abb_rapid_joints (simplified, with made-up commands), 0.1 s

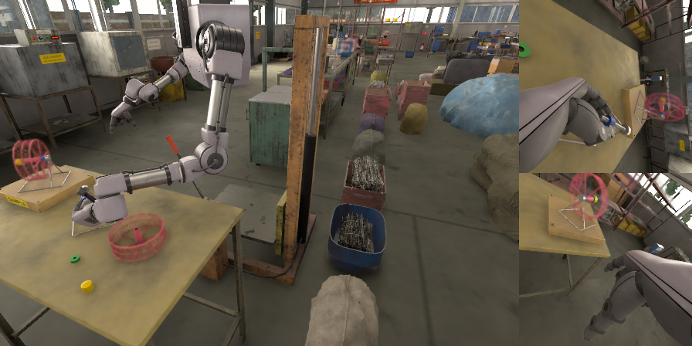R joints -36 65 122 23 -41 46, 378 -440 146, 0 0 -100, 100 0 0, 71, tips 15 -12 123, 26 104 124, 5 44 74, -11 40 67, -27 38 60. L joints 11 9 82 71 -64 51, 537 130 105, 3 -100 -1, -74 -3 67, 20, tips 15 -29 124, 22 -64 126, 5 -63 125, -12 -43 56, -28 -40 51. Torso joints 595. Base. Camera 343 1063 625, -39 -78 -49, -89 45 -1
T_ROB_R: MoveAbsJ [-36.5,65.3,121.6,23.2,-41.0,46.5], v10, fine, tool0;
T_ROB_R: g_MoveTo 71.2;
T_ROB_R: Set_thumb [15.0,-12.3,123.0];
T_ROB_R: Set_index [25.8,104.4,124.5];
T_ROB_R: Set_middle [5.0,43.5,74.4];
T_ROB_R: Set_ring [-11.3,39.6,66.6];
T_ROB_R: Set_little [-27.0,37.6,59.6];
T_ROB_L: MoveAbsJ [10.5,9.4,81.6,70.8,-64.1,51.0], v10, fine, tool0;
T_ROB_L: g_MoveTo 20.2;
T_ROB_L: Set_thumb [15.2,-28.7,124.1];
T_ROB_L: Set_index [22.0,-64.3,125.5];
T_ROB_L: Set_middle [5.0,-63.5,124.8];
T_ROB_L: Set_ring [-11.8,-42.9,56.1];
T_ROB_L: Set_little [-27.8,-40.3,51.4];
Set_torso [595.2];
Set_base [0.0,0.0,0.0];

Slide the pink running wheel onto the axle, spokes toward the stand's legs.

T_ROB_R: MoveAbsJ [-36.2,64.9,121.7,23.4,-41.3,46.0], v20, fine, tool0;
T_ROB_R: g_MoveTo 71.3;
T_ROB_R: Set_thumb [15.0,-12.0,123.1];
T_ROB_R: Set_index [25.9,104.4,124.4];
T_ROB_R: Set_middle [5.0,43.5,74.3];
T_ROB_R: Set_ring [-11.1,39.6,66.5];
T_ROB_R: Set_little [-27.0,37.7,60.0];
T_ROB_L: MoveAbsJ [10.6,11.4,81.1,73.0,-64.2,50.4], v100, fine, tool0;
T_ROB_L: g_MoveTo 38.8;
T_ROB_L: Set_thumb [15.2,-18.7,124.0];
T_ROB_L: Set_index [23.0,-74.3,125.5];
T_ROB_L: Set_middle [5.0,-74.5,124.8];
T_ROB_L: Set_ring [-11.8,-39.9,62.1];
T_ROB_L: Set_little [-27.8,-39.3,55.2];
Set_base [0.0,-0.1,0.0];
